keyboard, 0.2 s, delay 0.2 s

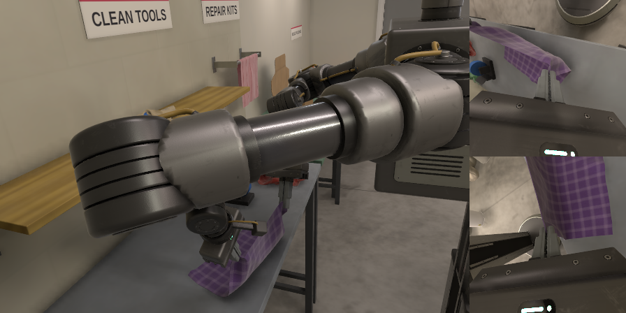R 100 500 840, -17 86 -49, -81 16 56, 2. L -38 499 636, 19 87 46, -40 50 -77, 2. Base. Camera 637, -3 38 92, 100 8 0

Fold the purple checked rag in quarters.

R> x2 L> f1 x2
